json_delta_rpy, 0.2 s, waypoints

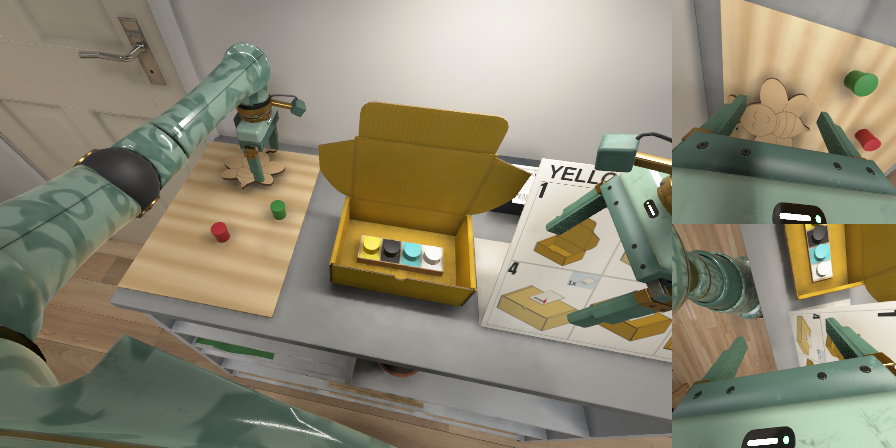R 388 -171 242, -4 25 -97, 99 16 0, 110. L 585 357 68, -1 0 -100, -99 -16 1, 99. Base. Head 20 54. Camera 133 25 568, 55 20 -81, 34 -94 0

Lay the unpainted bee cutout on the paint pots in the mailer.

{"right": {"position": {"x": 0.1, "y": 0.0, "z": -0.1}}, "left": {"position": {"x": 0.2, "y": -2.2, "z": -12.6}}, "head": {"pan": -0.1, "tilt": 0.0}}
